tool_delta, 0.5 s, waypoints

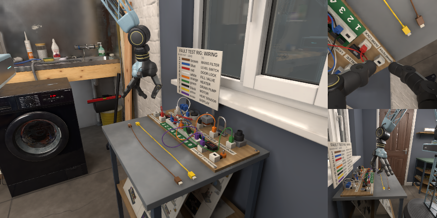R -81 287 944, 8 99 15, -97 5 22, 20, tips 0 -23 176, 30 122 160, 0 21 178, -30 124 157. Base. Camera 447, -1 36 93, 100 2 0

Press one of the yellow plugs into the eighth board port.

R514551545491513435499t500500500i500504497m500500499r500500500 B500500500
